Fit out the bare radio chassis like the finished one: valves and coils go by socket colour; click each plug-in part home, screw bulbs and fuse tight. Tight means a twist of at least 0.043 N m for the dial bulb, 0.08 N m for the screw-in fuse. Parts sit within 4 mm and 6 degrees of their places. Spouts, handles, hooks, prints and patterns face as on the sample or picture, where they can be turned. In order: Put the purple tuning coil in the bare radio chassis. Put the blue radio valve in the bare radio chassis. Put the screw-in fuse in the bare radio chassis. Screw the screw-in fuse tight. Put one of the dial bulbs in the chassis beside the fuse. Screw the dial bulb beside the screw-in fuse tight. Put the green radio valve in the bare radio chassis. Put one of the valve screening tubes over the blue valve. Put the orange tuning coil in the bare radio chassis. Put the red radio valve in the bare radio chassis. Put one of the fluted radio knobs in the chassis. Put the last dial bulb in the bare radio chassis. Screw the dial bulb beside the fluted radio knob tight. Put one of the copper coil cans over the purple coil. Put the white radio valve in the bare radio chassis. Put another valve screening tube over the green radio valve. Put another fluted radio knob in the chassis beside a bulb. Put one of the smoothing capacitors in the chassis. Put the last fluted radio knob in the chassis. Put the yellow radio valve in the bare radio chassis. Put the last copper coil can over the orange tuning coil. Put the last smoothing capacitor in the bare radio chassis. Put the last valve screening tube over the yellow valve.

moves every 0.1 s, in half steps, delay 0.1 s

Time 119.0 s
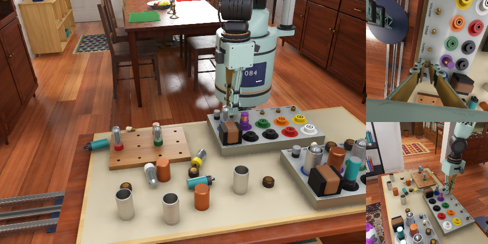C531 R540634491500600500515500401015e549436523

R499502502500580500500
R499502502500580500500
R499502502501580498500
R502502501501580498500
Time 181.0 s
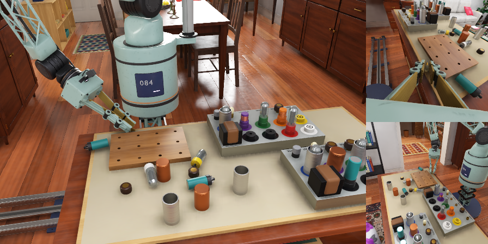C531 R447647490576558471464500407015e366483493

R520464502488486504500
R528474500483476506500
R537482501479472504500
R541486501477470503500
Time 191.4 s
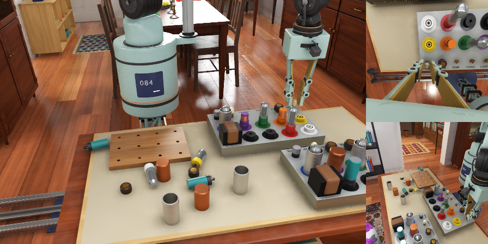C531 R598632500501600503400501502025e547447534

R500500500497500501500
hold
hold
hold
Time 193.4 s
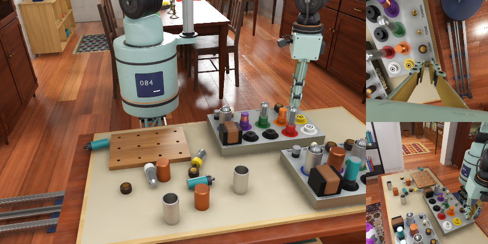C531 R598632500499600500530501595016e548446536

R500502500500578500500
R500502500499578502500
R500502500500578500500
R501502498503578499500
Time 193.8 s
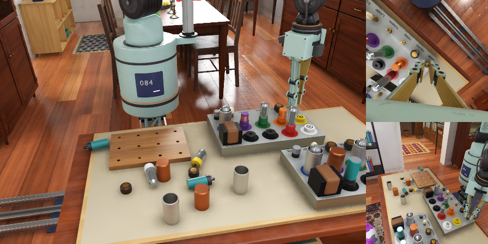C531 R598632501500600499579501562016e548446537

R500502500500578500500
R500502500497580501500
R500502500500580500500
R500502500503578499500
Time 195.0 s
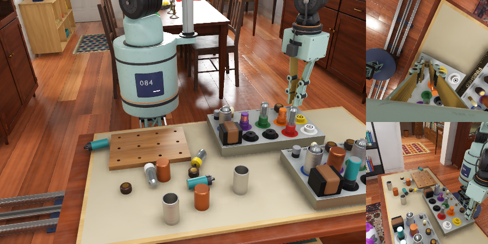C531 R598632500500600500540500408016e548446536

R500502500503578499500
R498502499500580500500
R498502499499580502500
R500502500500562500500
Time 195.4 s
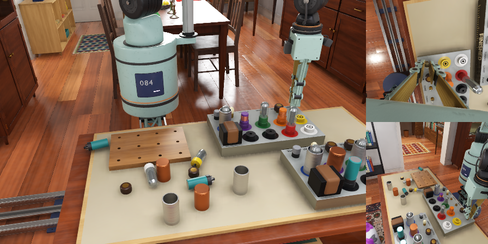C531 R598632500500600500480500402016e548446536

R500502500500530500500
R500502500499508502500
hold
hold
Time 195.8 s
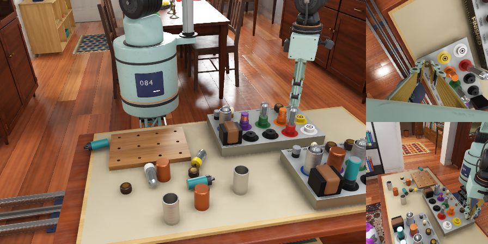C531 R598632500500600500459500409016e549447536

R498502499500500500510
R500502500500500500509
R500502500
hold
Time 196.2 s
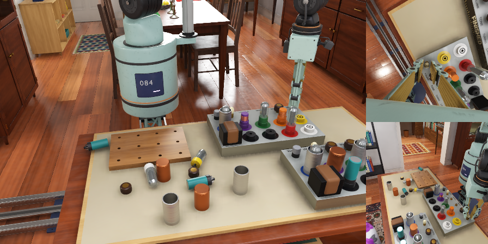C531 R598633500500600500459500409026e548447536

R500500500500482500500
R500500500500450500500
R500498500500428500500
R500500500500422500500
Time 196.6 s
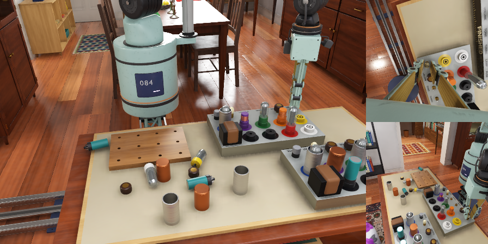C531 R598633500500600500483500401025e548447536

R500500500500420500500
R500500500500420500500
R500500500500420500500
R500500500500420500500
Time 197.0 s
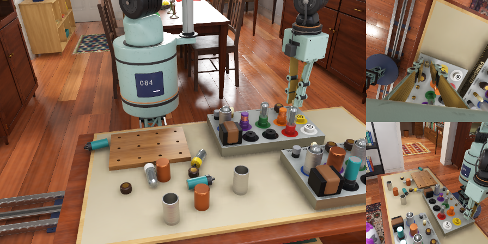C531 R598633500500600500543500410025e548447536

R500500500500420500500
R500500500500420500500
R500500500500420500500
R500500500500420500500
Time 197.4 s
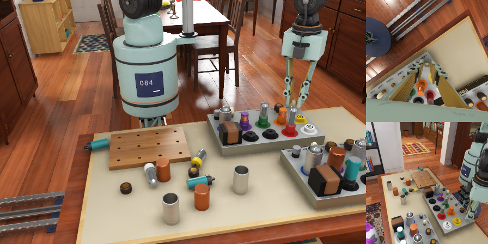C531 R598633500500600500587500451025e548447536

R500500500500420500500
R500500500500420500500
R500500500500420500500
R500500500500420500500
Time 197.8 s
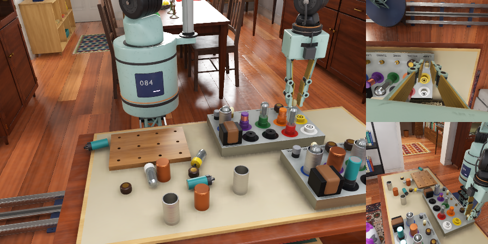C531 R598633500500600500599500511025e548447536

R500500500500420500500
R500500500500420500500
R500500500500420500500
R500500500500422500500
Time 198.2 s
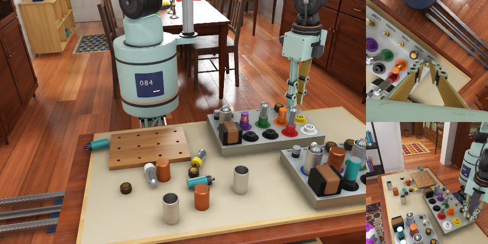C531 R598633500500600500574500567025e548447536

R500500500500420500500
R500500500500420500500
R500500500500420500500
R500500500500420500500
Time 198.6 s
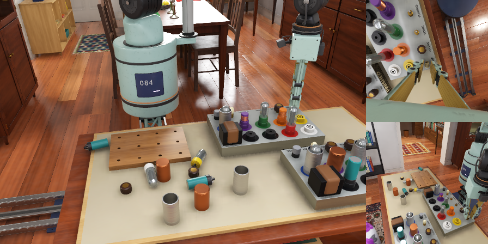C531 R598633500500600500522500598025e548447536

R500500500500420500500
R500500500500422500500
R500500500500420500500
R500500500500420500500
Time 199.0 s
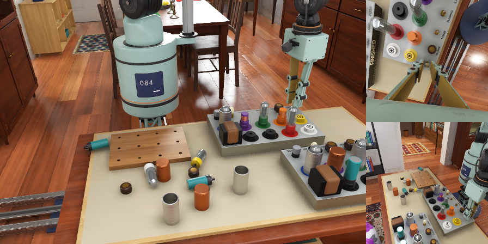C531 R598633500500600500461500592025e548447536

R500500500500420500500
R500500500500420500500
R500500500500420500500
R500500500500420500500
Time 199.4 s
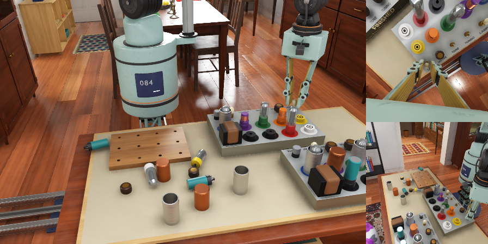C531 R598633500500600500415500552025e549447536

R500500500500422500500
R500500500500422500500
R500500500501420498500
R500500500501420498500
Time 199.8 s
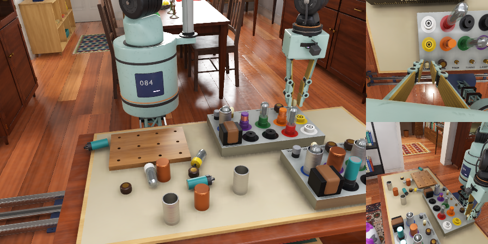C531 R598633500500600500400500494025e549447536

R500500500500420500500
R500500500500420500500
R500500500500436500500
R500500500500468500500
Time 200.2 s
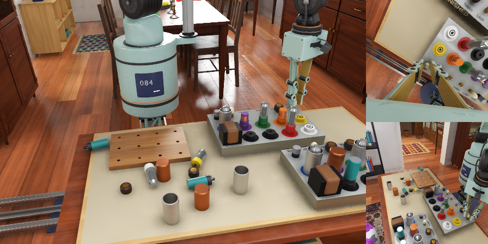C531 R598633500500600500422500438025e548447536

hold
hold
R500500500500502500485
hold
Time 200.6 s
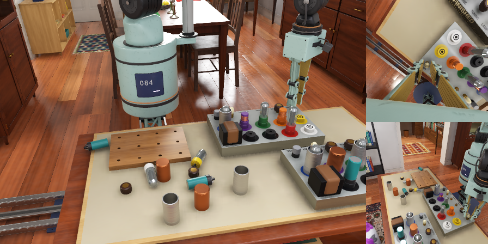C531 R598633500500600500427500432025e548447536

R500500500500500500500
hold
R500500500500504500500
R500500500500530500500
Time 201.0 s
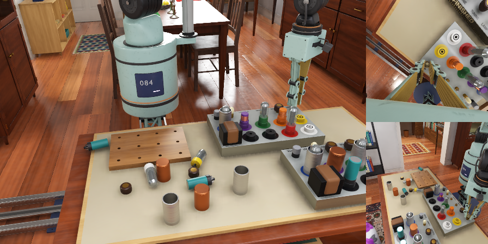C531 R598633500500600500426500432015e548447536

R500500500500562500500
R500500500500578500500
R500500500500580500500
R500500500500580500500
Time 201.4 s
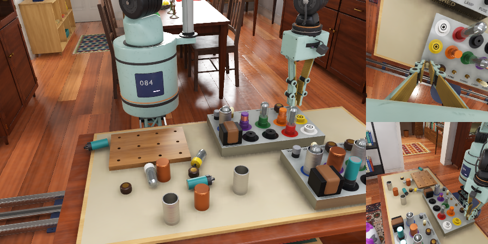C531 R598633500500600500404500473015e548447536

R500500500500580500500
R500500500500580500500
R500500500500580500500
R500500500500580500500
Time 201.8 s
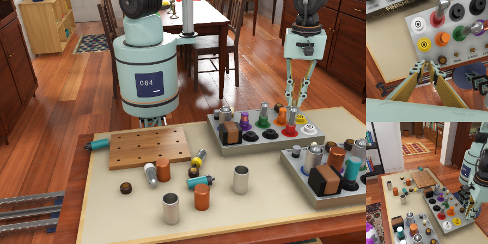C531 R598633500500600500406500534015e548447536

R500500500500580500500
R500500500502580501500
R500500500502580501500
R500500500500582500500
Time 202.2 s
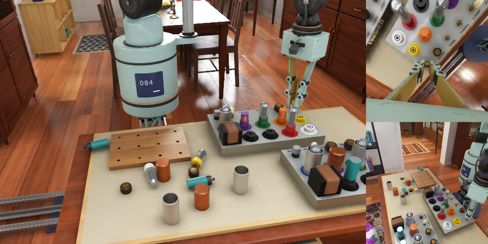C531 R598633500500600501443499582015e548447536

R500500500500580500500
R500500500502580501500
R500500500500580500500
R500500500497580501500
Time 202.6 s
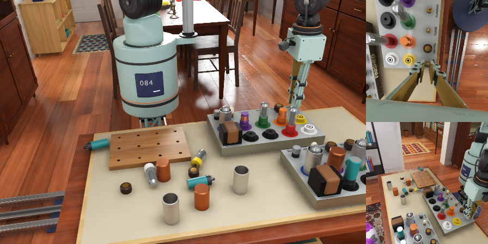C531 R598633500500600501502499600015e548447536

R500500500500580500500
R500500500503580499500
R500500500500580500500
R500500500499580502500
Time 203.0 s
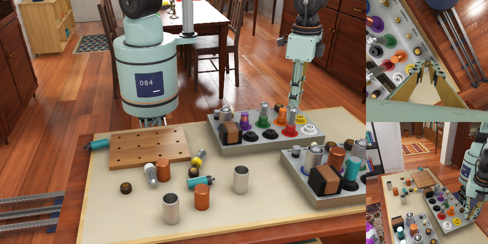C531 R598633500500600500560500580015e548447536

R500500500500580500500
R500500500501580498500
R500500500500580500500
R500500500500580500500
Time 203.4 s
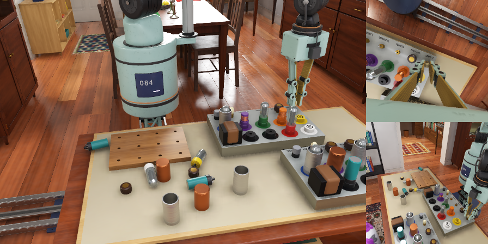C531 R598633500500600500595500531015e549447536

R500500500501580498500
R500500500501580498500
R500500500499580502500
R500500500499578502500
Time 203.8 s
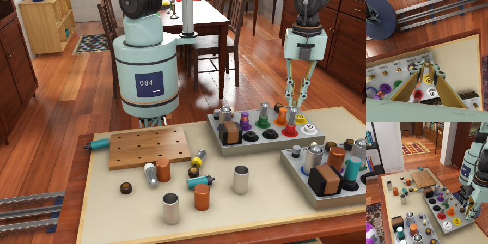C531 R598633500500600500595500470015e548447535

R500500500501580498500
R500500500501580498500
R500500500499580502500
R500500500499580502500
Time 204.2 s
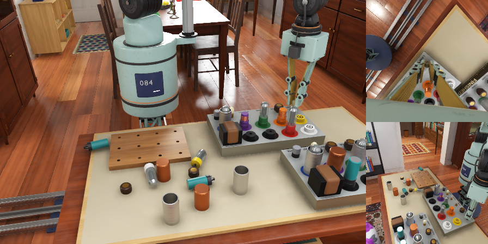C531 R598633500500600500560500420015e548447535

R500500500499580497500
R500500500501580498500
R500500500502580501500
R500500500499580502500
